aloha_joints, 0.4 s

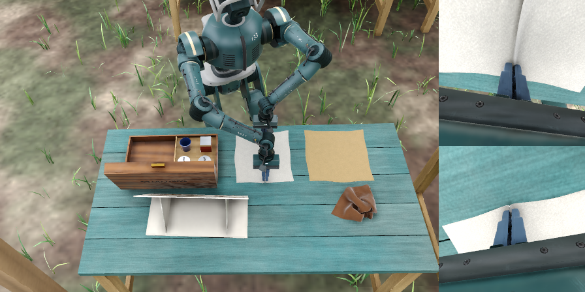R joints 87 12 -110 66 80 -66 82, 592 -84 17, 24 -10 -96, -39 -92 0, 2. L joints 104 6 -129 105 97 -51 68, 370 13 15, 0 0 -100, -40 -92 0, 2. Torso joints 370. Base. Camera 1397 -536 1558, -55 17 -82, 36 93 -4
[1.822, 0.108, -2.251, 1.824, 1.688, -0.889, 1.179, 0.02, 1.510, 0.213, -1.922, 1.144, 1.390, -1.160, 1.428, 0.02, 0.370, 0.000, 0.000, 0.000]

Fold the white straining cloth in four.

[1.956, 0.263, -2.242, 1.943, 1.702, -0.910, 1.119, 0.03, 1.592, 0.094, -1.926, 1.072, 1.413, -1.213, 1.458, 0.04, 0.371, 0.000, 0.000, 0.000]
